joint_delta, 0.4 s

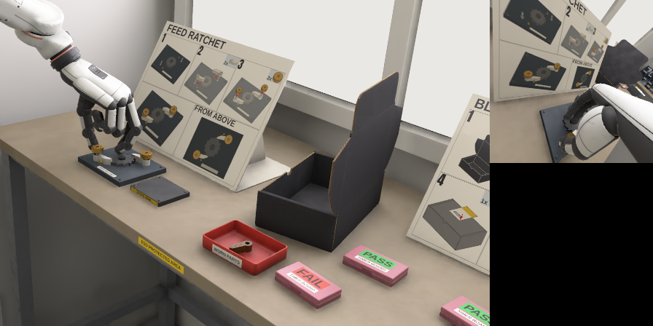R joints -10 28 94 -60 57 74, 723 6 50, 0 0 -100, 62 -78 0, 40, tips 23 33 178, 33 94 178, 9 95 178, -14 57 93, -30 56 85. Torso joints 467. Camera -79 -1116 625, 68 61 -41, 69 -72 7

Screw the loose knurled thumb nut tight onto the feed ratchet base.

R516500501510459473488t498513497i500500500m500500500r500500500l500500500
